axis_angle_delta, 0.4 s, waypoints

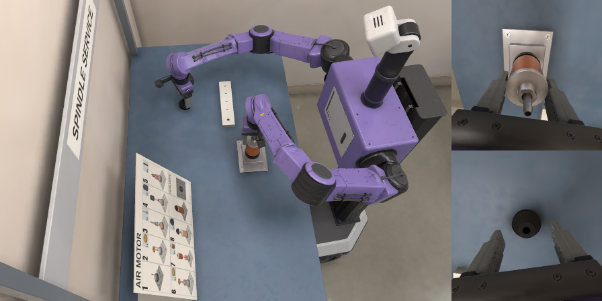R 622 -338 51, 1 0 -100, 35 -94 0, 72. L 397 -51 123, 1 1 -100, 97 -23 1, 56. Base. Camera 622 618 1354, -8 -46 -88, -98 18 0

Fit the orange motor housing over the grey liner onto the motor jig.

right position: 0.0 0.0 0.0
left position: 0.1 0.1 0.0; rotation: 0.00 0.01 -1.00 53.6; gripper: 4.6
base: 0.0 0.0 0.0
